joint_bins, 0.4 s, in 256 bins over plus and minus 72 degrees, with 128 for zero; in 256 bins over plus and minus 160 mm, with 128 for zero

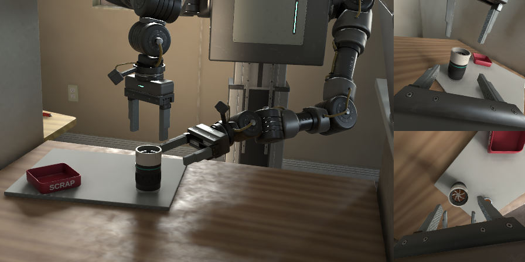R joints 99 23 -106 58 -84 14 162, 649 -295 955, 0 0 -100, -61 -79 0, 82. L joints 37 -7 -61 72 -1 -18 -151, 600 -234 885, 61 -77 -18, -78 -62 0, 90. Torso joints 719. Camera 1858 -143 1351, -95 -3 -31, -5 100 4

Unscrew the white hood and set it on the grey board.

127 128 128 127 129 128 128 158 132 124 126 117 129 134 130 209 128
